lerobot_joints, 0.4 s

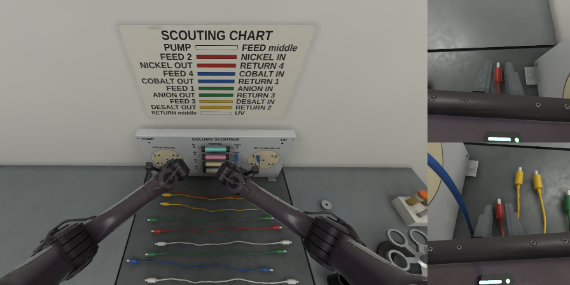R joints 33 10 -61 58 6 -95 120, 529 -183 39, 12 -66 -74, -98 -18 0, 19. L joints 30 20 -54 66 2 -94 119, 534 267 53, 10 66 -74, 99 -14 1, 19. Torso joints 870. Base. Head 0 48. Camera 135 0 779, 67 0 -75, 0 -100 0
{"right_j1.pos": 33.0, "right_j2.pos": 9.9, "right_j3.pos": -61.4, "right_j4.pos": 57.7, "right_j5.pos": 6.3, "right_j6.pos": -95.2, "right_j7.pos": 120.1, "right_grip.pos": 17, "left_j1.pos": 29.9, "left_j2.pos": 20.2, "left_j3.pos": -54.3, "left_j4.pos": 65.9, "left_j5.pos": 2.4, "left_j6.pos": -94.2, "left_j7.pos": 119.3, "left_grip.pos": 17, "t1.pos": 869.7, "forward.pos": 0.0, "left.pos": 0.0, "turn_left.pos": 0.0, "pan.pos": 0.0, "tilt.pos": 48.0}

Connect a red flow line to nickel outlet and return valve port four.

{"right_j1.pos": 32.9, "right_j2.pos": 10.1, "right_j3.pos": -61.2, "right_j4.pos": 57.7, "right_j5.pos": 6.3, "right_j6.pos": -95.1, "right_j7.pos": 120.0, "right_grip.pos": 17, "left_j1.pos": 30.1, "left_j2.pos": 19.8, "left_j3.pos": -54.2, "left_j4.pos": 65.3, "left_j5.pos": 2.5, "left_j6.pos": -94.5, "left_j7.pos": 119.3, "left_grip.pos": 17, "t1.pos": 869.7, "forward.pos": -0.1, "left.pos": 0.0, "turn_left.pos": 0.0, "pan.pos": 0.2, "tilt.pos": 48.0}
